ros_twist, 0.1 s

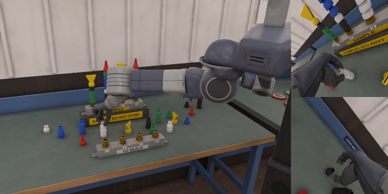R 568 -412 918, 5 -12 -99, 96 -25 8, 38, tips 15 20 124, 24 73 125, 7 74 125, -10 40 66, -21 39 60. L 677 171 928, 9 10 -99, -100 1 -9, 13, tips 15 -31 124, 24 -59 125, 7 -60 125, -10 -40 64, -21 -39 57. Base. Camera -221 866 1555, 61 -68 -40, -74 -67 2

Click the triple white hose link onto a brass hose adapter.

right_twist: {linear: {x: 0.000, y: 0.000, z: 0.000}, angular: {x: 0.00, y: 0.00, z: 0.00}}
right_gripper: {position: 0.038}
right_thumb: {thumb_x: 0.000, thumb_y: 0.000, thumb_z: 0.000}
right_index: {index_x: 0.000, index_y: 0.000, index_z: 0.000}
right_middle: {middle_x: 0.000, middle_y: 0.000, middle_z: 0.000}
right_ring: {ring_x: 0.000, ring_y: 0.000, ring_z: 0.000}
right_little: {little_x: 0.000, little_y: 0.000, little_z: 0.000}
left_twist: {linear: {x: 0.001, y: 0.000, z: 0.098}, angular: {x: 0.00, y: 0.00, z: 0.00}}
left_gripper: {position: 0.000}
left_thumb: {thumb_x: 0.003, thumb_y: -0.010, thumb_z: -0.007}
left_index: {index_x: -0.009, index_y: 0.017, index_z: -0.006}
left_middle: {middle_x: -0.004, middle_y: 0.014, middle_z: -0.011}
left_ring: {ring_x: 0.000, ring_y: 0.001, ring_z: -0.013}
left_little: {little_x: 0.005, little_y: 0.003, little_z: -0.012}
cmd_vel: {linear: {x: 0.000, y: 0.000}, angular: {z: 0.00}}
